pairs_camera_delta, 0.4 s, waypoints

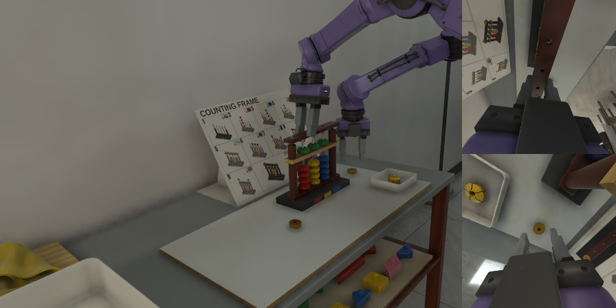R 380 9 1234, 8 95 29, -99 4 14, 46. L 198 -61 1044, -7 99 15, 68 16 -72, 27. Base. Camera 466, -8 -95 -29

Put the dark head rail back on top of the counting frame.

R: position x=+0 y=+0 z=+0 | L: position x=+0 y=+4 z=+2 rotation rx=-0.4 ry=+0.0 rz=+0.2 grip=-27 | base forward=+0 left=+0 turn_left=+0.0
